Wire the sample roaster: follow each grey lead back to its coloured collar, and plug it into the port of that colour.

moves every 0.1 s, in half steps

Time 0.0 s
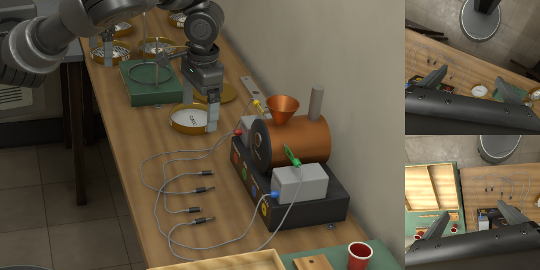C533 R509691563500600500457500590110e469604517 L445698644500600500457500590110e426599698

hold
R500506490502500499500
R499514476502498496493
R500526453504496492500
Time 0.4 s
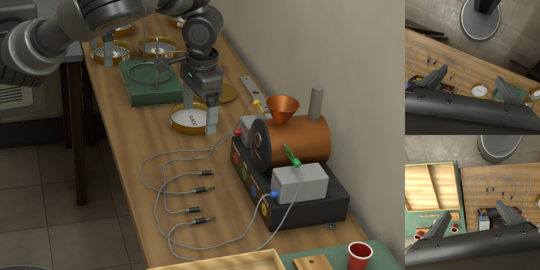C533 R509693560502600501456500590103e468605514 L445698644500600500457500590110e426599698

R502538432506494488494
R501548420508492487500
R498552417507492485494e458574412
R489562421504488485500e449566424
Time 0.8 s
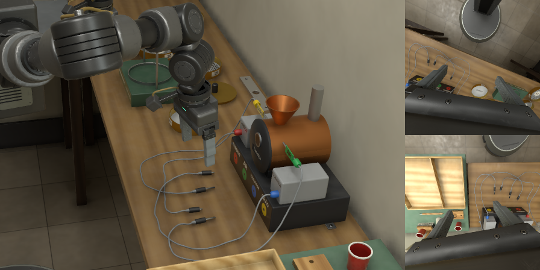C533 R509703543512599507451500587091e461619497 L445698644500600500457500590110e427599698

R479574428501484487494e448558436
R468586439498480491500e455562446
R459590451496478495493e465558459
R458596466495472496500e478546474
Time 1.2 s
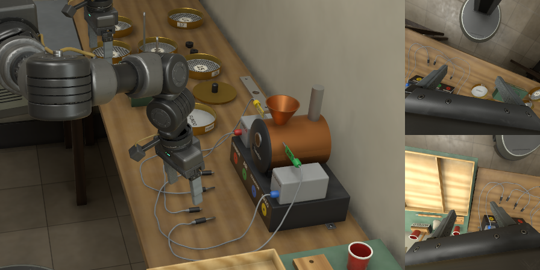C533 R503719532516598508440503580078e451632485 L445698644500600500457500590110e427599698

R458604484492466499494
R465604506491460502500
R473602527491454502493
R483598547491448502500
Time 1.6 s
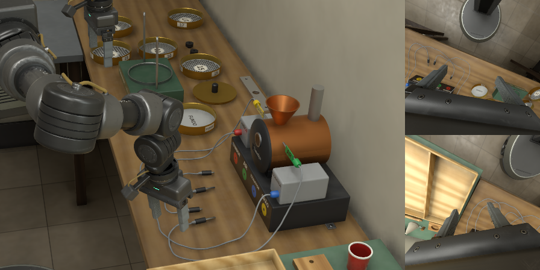C533 R496743534513599507417507555065e455645483 L445698644500600500457500590110e426599698

R492594563491444502495
R502576563491448502500e549682529
R508556561492456499500e545646541
R512540561492462499500e551592549
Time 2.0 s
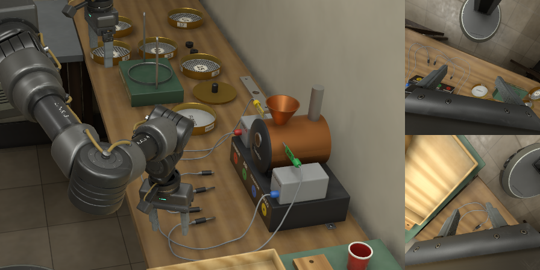C533 R496758547511599506403509522060e465678487 L446698644500600500457500590110e426599698

R516536565492462499495e560552555
R519538573492458496500e569532566
R522538581491454494496e572528574
R525534591490448493500e578526592
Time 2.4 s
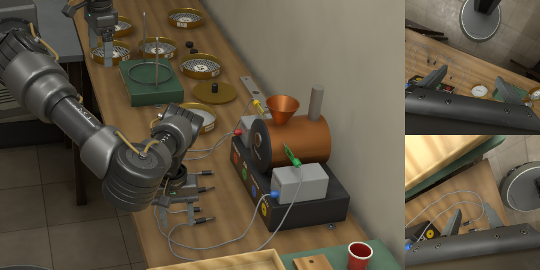C533 R501766563512599503401512490051e479687501 L445698644500600500457500590110e427599698

R529528600488442494495e579520601
R530520605488440491500e575510611
R529514607487442489496e570498615
R529510610488442487500e565486621
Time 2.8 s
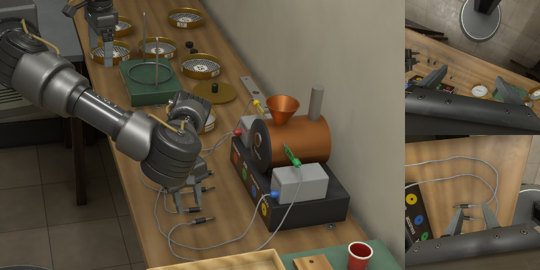C533 R507771585517598500416515448042e495690524 L445698644500600500457500590110e426599698

R529508610487442485496e559474623
R527506611485440483500e550468632
R525502611484440482496e541458634
R520500612485440479500e529452640
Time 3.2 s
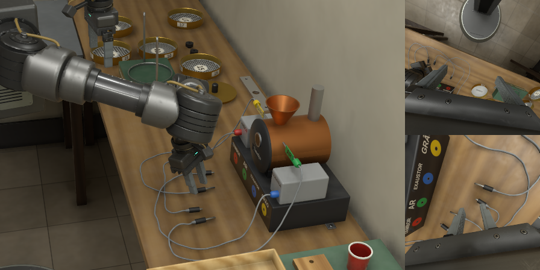C533 R513772608530596500449516416034e506683551 L446698644500600500457500590110e426599698

R519496613483440477496e517452644
R516494610482442476500e503470632
R515494608484444475497e491486619
R514496607483446473500
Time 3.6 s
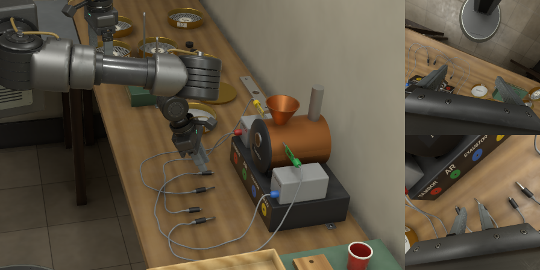C533 R517771632545589504491509401027e508676579 L445698644500600500457500590110e427599698

R513502602482448476500
R507516574487462482500
R503530538493480490500
R501526512
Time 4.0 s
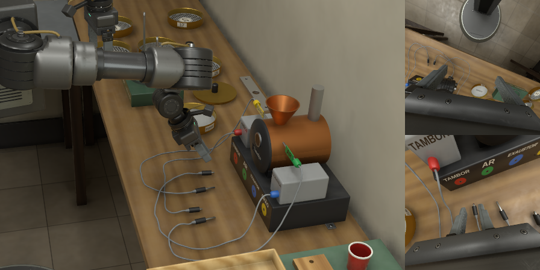C533 R519774645553584508514500401027e504679594 L445698644500600500457500590110e427599698

R501514502
hold
hold
hold
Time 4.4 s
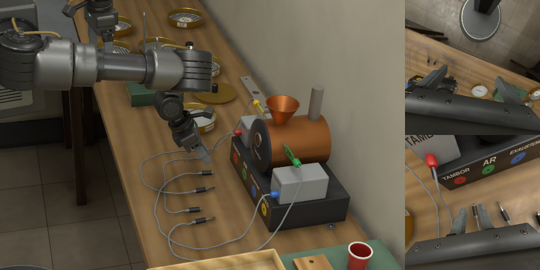C533 R519776645554584508515500401027e503680595 L445698644500600500457500590110e427599698

R499522498
R500546497
R500560497
R500554500500500497500
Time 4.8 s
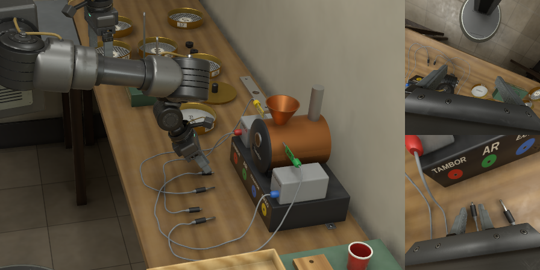C533 R519785645554584508514500401027e502686595 L445698644500600500457500590110e427599698

R497534500
R497512500
R500502500
hold
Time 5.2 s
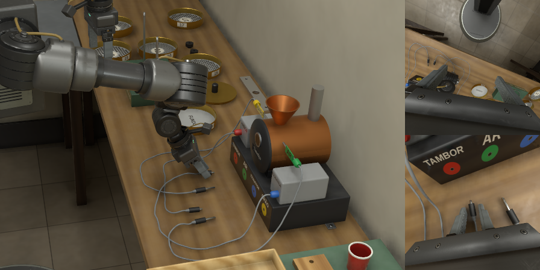C533 R519788645555583508514500401027e501689595 L445698644500600500457500590110e427599698

hold
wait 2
R500498500500500500473
hold
hold
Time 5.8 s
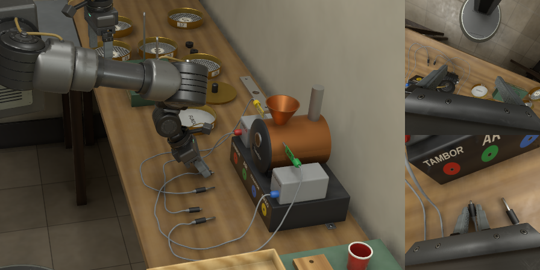C533 R519788645554583508514500401018e501689595 L445698644500600500457500590110e427599698

hold
hold
hold
R500488500
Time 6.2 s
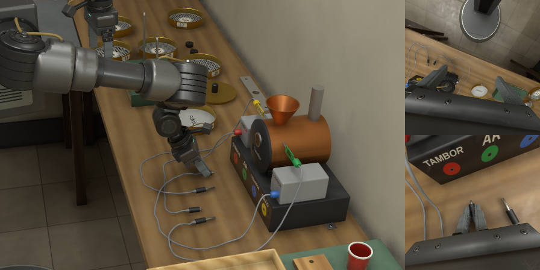C533 R519788645554584508514500401012e501689595 L445698644500600500457500590110e427599698

R500466497
R514454475500498500500e520458473
R532462442498494501500
R549476414500490500500
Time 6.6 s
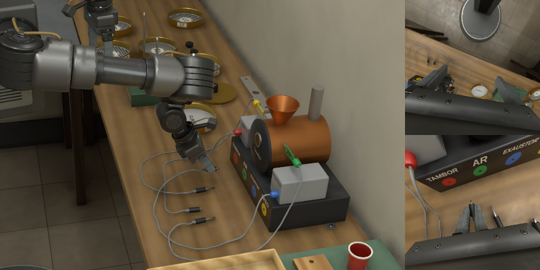C533 R522781639554584509516500401012e505682589 L445698644500600500457500590110e427599698

R556492401501488502500e524480368
R557500399501488502500e513494359
R556502401500488500500e501502360
R555502422502490499500e491508387
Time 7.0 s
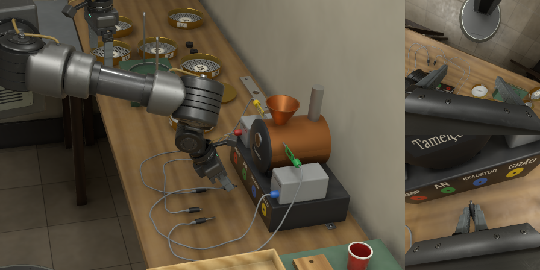C533 R534780618553584513525500403012e508680561 L446698644500600500457500590110e426599698

R552500456
R541500485
R523500501
hold
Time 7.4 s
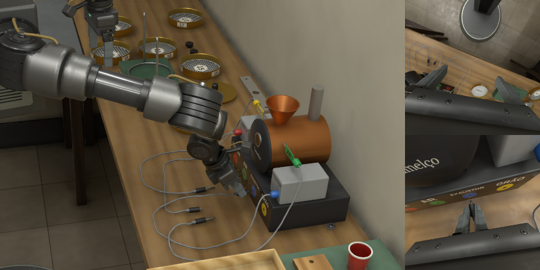C533 R542780612553584515527500404012e507680552 L445698644500600500457500590110e427599698

R501498502
hold
hold
hold
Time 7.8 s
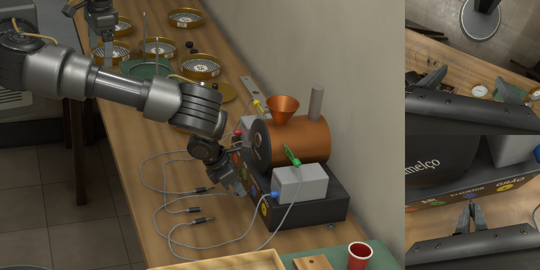C533 R543780612553584515527501404012e507680553 L445698644500600500457500590110e427599698

R507500502499498498500
R515500504
R521500505
R521500505
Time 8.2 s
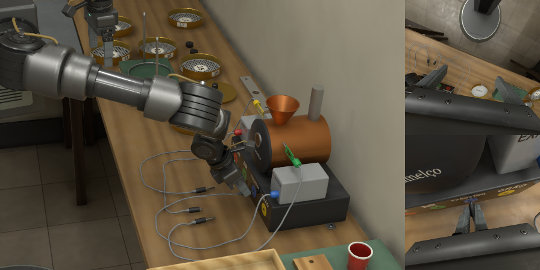C533 R545780613553583515528500404012e507680553 L445698644500600500457500590110e427599698

R522500506
R529498509
R526498505
R521500505
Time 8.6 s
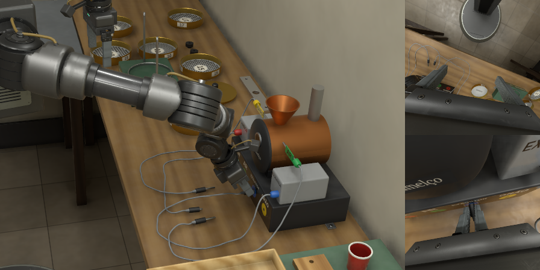C533 R547780614552584515528500404012e507680555 L445698644500600500457500590110e427599698

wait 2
R510500503
R503500500
R500500500
R497500500
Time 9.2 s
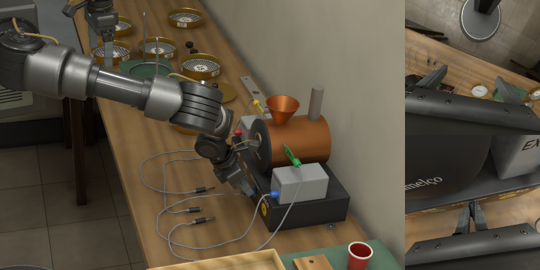C533 R547780614553584515528500404012e507680554 L446698644500600500457500590110e427599698

hold
R497500500500500500500
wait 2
R497500500500500500514
hold
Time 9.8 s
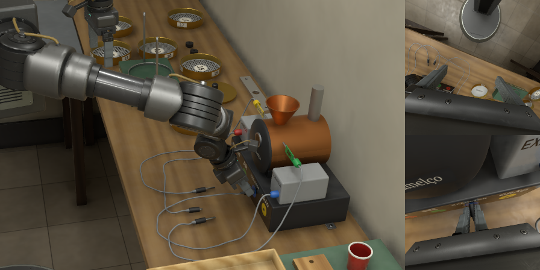C533 R547780614553583515527500404012e507680554 L446698644500600500457500590110e427599698

hold
R500498500
R497490500
R490476497
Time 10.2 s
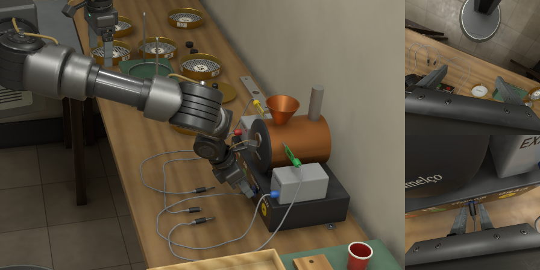C533 R547779614553583515527500404026e507680554 L445698644500600500457500590110e427599698

R473468500
R448468511500496500500
R428480523498494501500e505488514
R414496531500492503500e504498529
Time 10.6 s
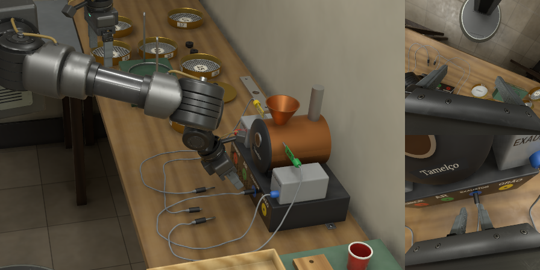C533 R537773616553583516530500405026e508677553 L445698644500600500457500590110e427599698

R413508534498492501500
R413510534500492500500
R425508530500494500500
R444506521500496500500
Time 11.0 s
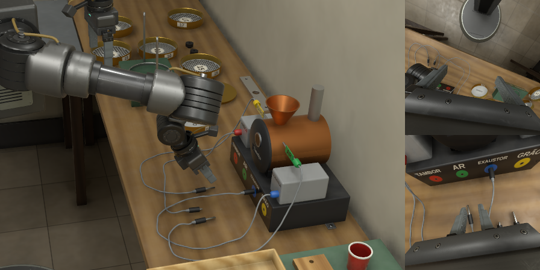C533 R521775622552584519535500406026e508680562 L445698644500600500457500590110e426599698

R466504515500496500500
R485502506
R494502502
hold
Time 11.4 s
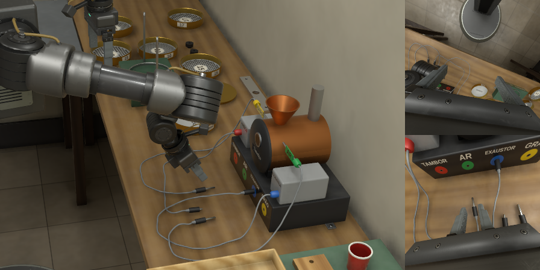C533 R515776625551584520536500407026e508681565 L445698644500600500457500590110e426599698

hold
hold
R500522500
R499546498
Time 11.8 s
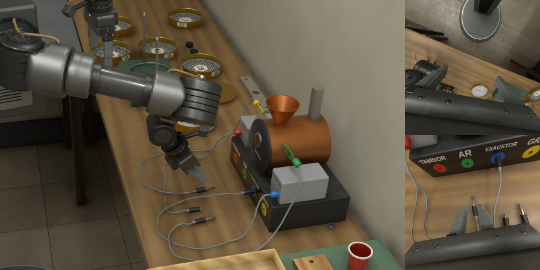C533 R515779624551584520536500407026e508683565 L445698644500600500457500590110e426599698

R499558498e492534503
R499554498
R497534500500500500500
R497514500
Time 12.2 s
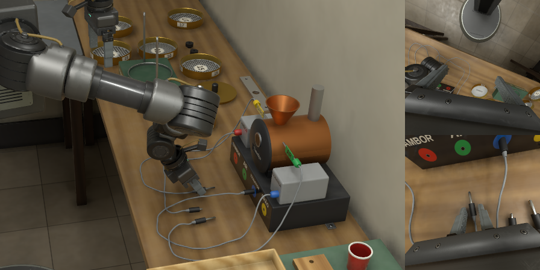C533 R514788624551584520536500407026e506689565 L446698644500600500457500590110e426599698

hold
hold
hold
R500500500501500502474
hold
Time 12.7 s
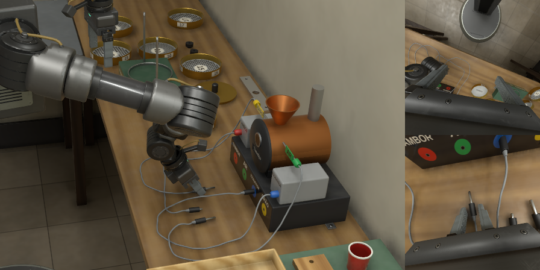C533 R514788624551584520536500407026e506689565 L445698644500600500457500590110e426599698

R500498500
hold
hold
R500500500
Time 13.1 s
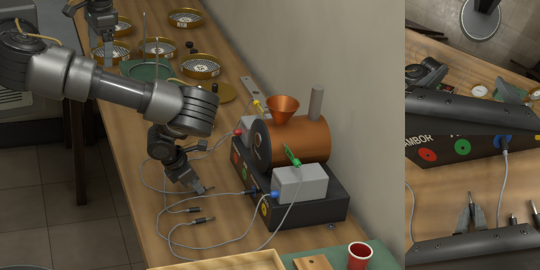C533 R514788624550584520536500407012e506689565 L445698644500600500457500590110e426599698

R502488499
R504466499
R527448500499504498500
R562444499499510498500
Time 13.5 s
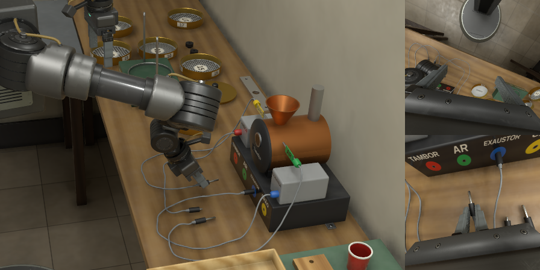C533 R518780624551584519535500406014e507685564 L445698644500600500457500590110e426599698

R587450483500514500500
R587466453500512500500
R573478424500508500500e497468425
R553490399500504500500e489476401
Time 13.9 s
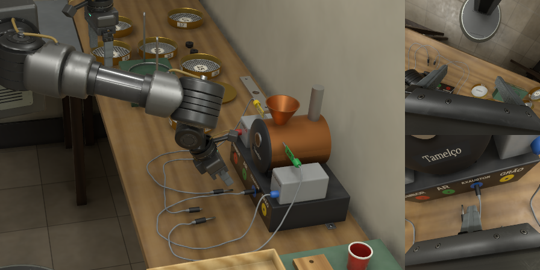C533 R535774613552584515527500404000e508677554 L446698644500600500457500590110e426599698

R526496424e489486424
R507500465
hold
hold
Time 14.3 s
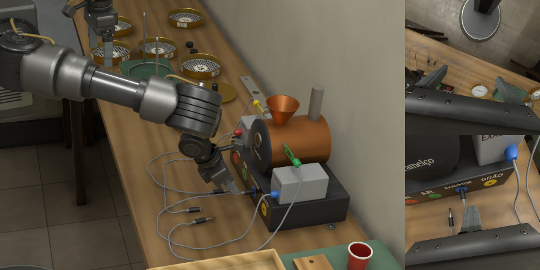C533 R537774605552584515527500404000e506675544 L445698644500600500457500590110e427599698

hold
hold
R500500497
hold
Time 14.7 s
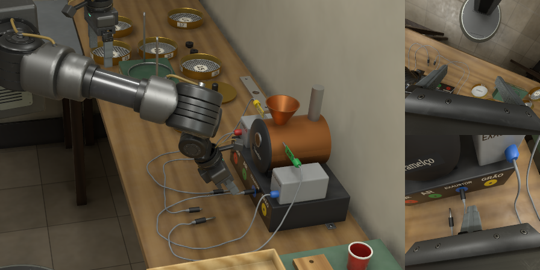C533 R537774605553584515527500404000e506676544 L445698644500600500457500590110e427599698

hold
hold
R490502517500500500510
R479508535500502500519
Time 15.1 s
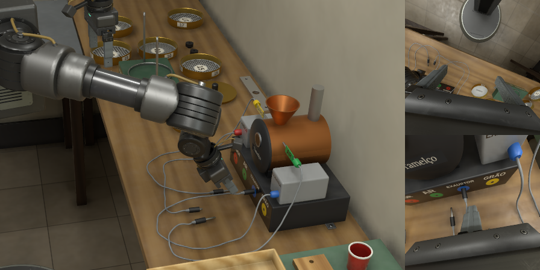C533 R536774608552584515527500404000e506676545 L445698644500600500457500590110e427599698

R467512559
R460514574500502500525
R463512567
R474508549500502500500
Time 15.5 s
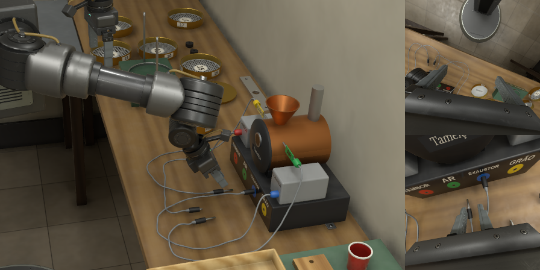C533 R529777621553584514526500403025e508680560 L445698644500600500457500590110e426599698

R485506526
R493502510e501496522
Re502494509
hold
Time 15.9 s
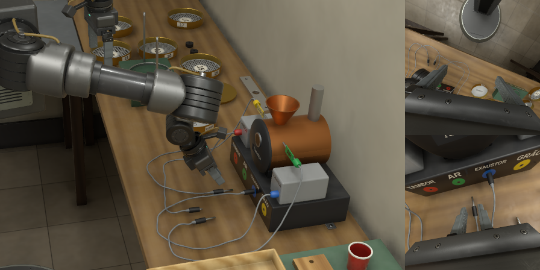C533 R527777623553584514525500403025e508681565 L445698644500600500457500590110e426599698

hold
hold
hold
R499522498
R499542498500502500500
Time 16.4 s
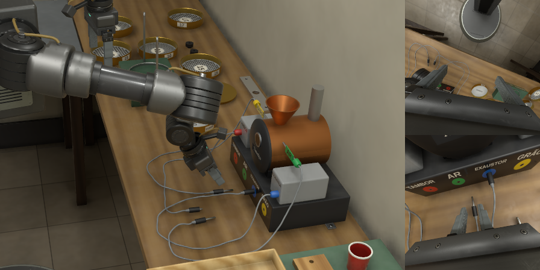C533 R527779623553584514525500403025e508682565 L445698644500600500457500590110e426599698

R497550500
R498544501500502500500
R500528500
R500512500
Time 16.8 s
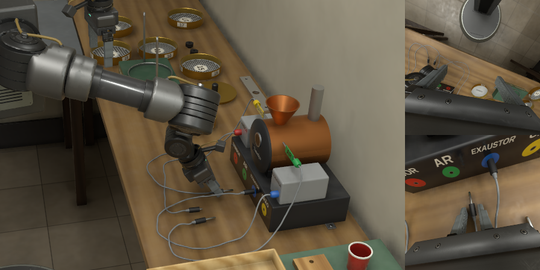C533 R527788623553584513524500403025e506688566 L446698644500600500457500590110e426599698

hold
hold
R498500501500500500475
hold
hold
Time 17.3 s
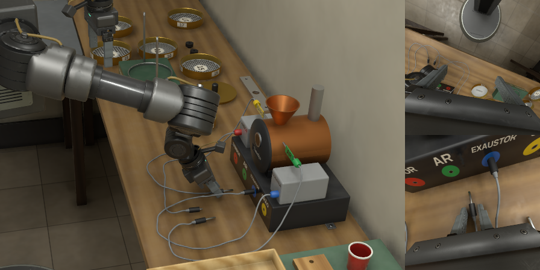C533 R527788623553584513524500403022e506689566 L445698644500600500457500590110e426599698

hold
hold
hold
R500496500
R500480500
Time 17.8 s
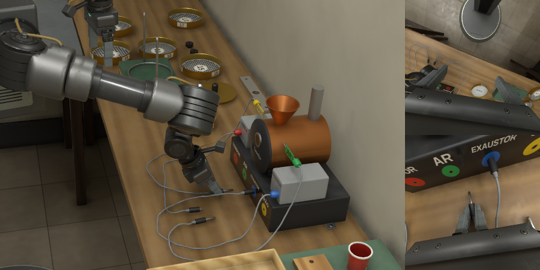C533 R527788623553584513524500403012e506689566 L445698644500600500457500590110e426599698

R502462496
R515442487500496500500
R527432473500494500500
R534448445e503450436
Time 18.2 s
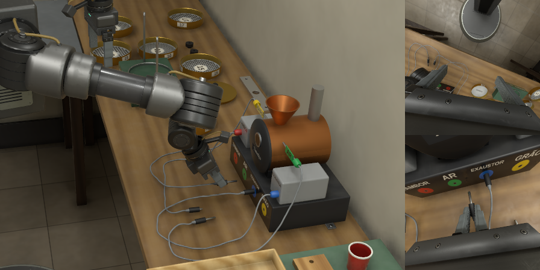C533 R530777621553584514526500403012e508681560 L445698644500600500457500590110e426599698

R536474421500498500500
R535492410
R536500407
R533510413
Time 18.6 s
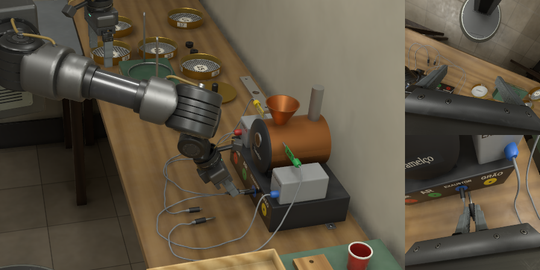C533 R536774605552584514527500404012e505676541 L445698644500600500457500590110e426599698

R530520426
R524528452e481524457
R517528480
R511518494
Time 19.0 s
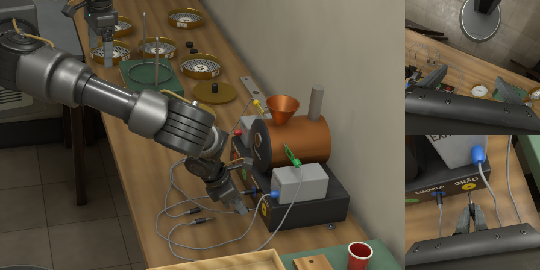C533 R542779592552584515527500404012e501679532 L445698644500600500457500590110e426599698

R507504502
R501500502
hold
hold
